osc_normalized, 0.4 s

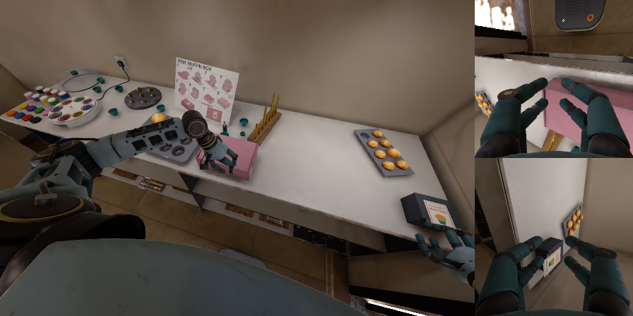R 383 -511 171, 82 0 -58, 58 0 82, 32, tips 18 -24 131, 19 24 131, -19 25 132, -19 -24 132. L 419 156 170, 2 -43 -90, 0 90 -43, 18, tips 19 18 132, 19 -17 131, -19 -17 131, -19 17 131. Base. Head 18 55. Camera 121 21 694, 54 18 -82, 31 -95 0

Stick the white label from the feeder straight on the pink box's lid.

[0.001, -0.006, -0.003, 0.005, -0.001, 0.000, 0.43, 0.000, 0.000, 0.000, 0.000, 0.000, 0.000, 0.000, 0.000, 0.000, 0.000, 0.000, 0.000, 0.001, -0.005, 0.000, 0.000, 0.000, 0.000, 0.67, 0.000, 0.000, 0.000, 0.000, 0.000, 0.000, 0.000, 0.000, 0.000, 0.000, 0.000, 0.000, -0.022, -0.593, -0.003, 0.000, 0.000]
